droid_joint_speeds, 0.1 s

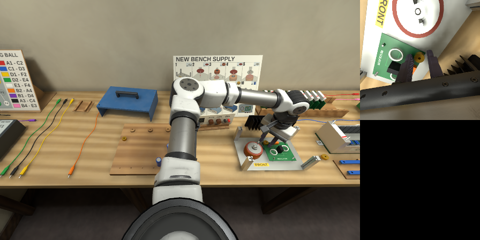R joints -3 94 99 94 87 81 139, 633 -374 41, 0 0 -100, 76 65 0, 29. Torso joints 669. Base. Head 0 48. Camera 249 0 609, 67 0 -74, 0 -100 0

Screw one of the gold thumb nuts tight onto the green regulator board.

[0.00, 0.00, 0.00, 0.00, 0.00, 0.00, 0.00, 0.69, 0.000, 0.000, 0.000, 0.00, 0.00, 0.00]
